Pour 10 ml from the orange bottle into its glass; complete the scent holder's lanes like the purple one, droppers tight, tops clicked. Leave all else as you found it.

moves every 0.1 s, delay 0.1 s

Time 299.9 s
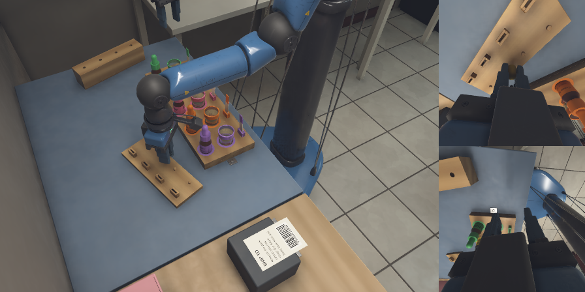C550 R458666520500600500571500571046e529623552 L465687396500600500526500597016e535619434

L497473539
L497476543
L496477544
L496478545
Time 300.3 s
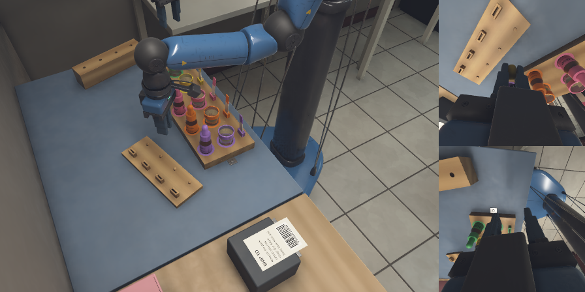C550 R458666520500600500571500571046e529623552 L464675412500600499526501597016e538621440

L496479545
L497481546
L497485547
L496494548
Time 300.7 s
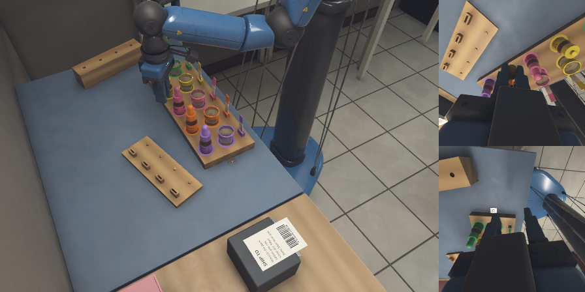C550 R458666520500600500571500571046e529623552 L462665432500600499526501597016e539622446

L496502548
L496508544
L497511539
L498510528
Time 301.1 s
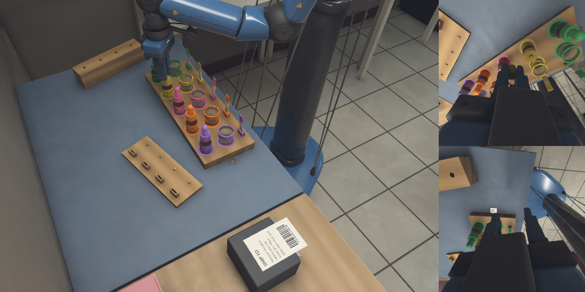C550 R458666520500600500571500571046e529623552 L460665452500600499526501597016e538622451

L498506518
L499503508
L500501502
hold
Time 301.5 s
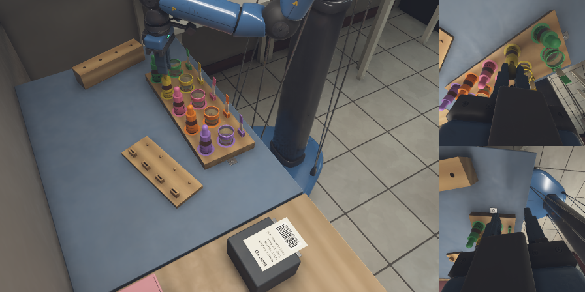C550 R458666520500600500571500571046e529623552 L459669461500600500526500597016e538622453

hold
hold
hold
hold
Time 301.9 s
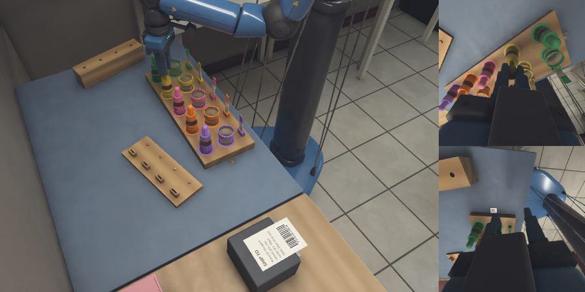C550 R458666520500600500571500571046e529623552 L459669461500600500526500597016e538622453

hold
hold
hold
hold
